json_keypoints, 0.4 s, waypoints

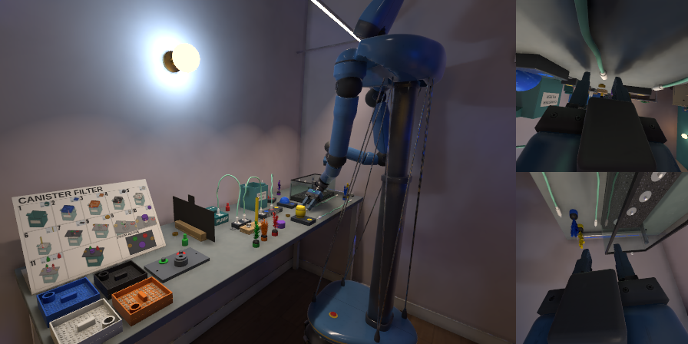R 330 -252 1016, 15 -58 -80, 97 25 1, 43. L 344 57 826, 17 71 -68, -97 24 0, 43. Base. Camera -373 1388 1294, 63 -76 -17, -76 -64 3
{"right": {"points": [311.0, -182.5, 1111.5, 299.1, -260.0, 1015.4, 360.1, -244.2, 1015.7]}, "left": {"points": [323.2, -28.3, 907.9, 313.1, 64.3, 826.0, 374.2, 49.5, 825.9]}, "base": [0.0, 0.0, 0.000]}

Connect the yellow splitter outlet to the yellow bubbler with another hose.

{"right": {"points": [310.8, -182.5, 1111.7, 298.9, -260.1, 1015.6, 359.8, -244.3, 1015.9]}, "left": {"points": [322.7, -28.1, 899.8, 312.6, 64.3, 817.7, 373.7, 49.6, 817.6]}, "base": [0.0, 0.2, 0.000]}
